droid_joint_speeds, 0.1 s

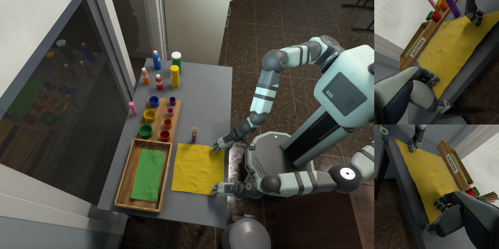R joints 105 -1 37 82 40 13 2, 580 -60 2, -4 0 -100, 99 -11 -4, 50, tips 13 8 104, 18 71 105, 3 71 105, -11 71 103. L joints 82 16 78 44 39 -6 -90, 670 120 2, -4 2 -100, -84 54 4, 49, tips 13 -8 104, 17 -70 105, 3 -70 105, -10 -71 103. Torso joints 726. Base. Camera 912 250 971, -20 -46 -87, -93 37 1

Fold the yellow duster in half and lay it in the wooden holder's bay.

[0.00, -0.02, 0.01, 0.00, 0.02, 0.00, 0.02, 0.38, 0.000, 0.000, 0.000, 0.000, 0.000, 0.000, 0.010, -0.007, 0.008, 0.000, 0.000, 0.000, -0.01, 0.03, 0.00, 0.03, -0.01, 0.01, 0.00, 0.38, 0.000, 0.000, 0.000, 0.000, 0.000, 0.000, 0.000, 0.000, 0.000, 0.000, 0.000, 0.000, 0.000, 0.000, 0.000, 0.00]
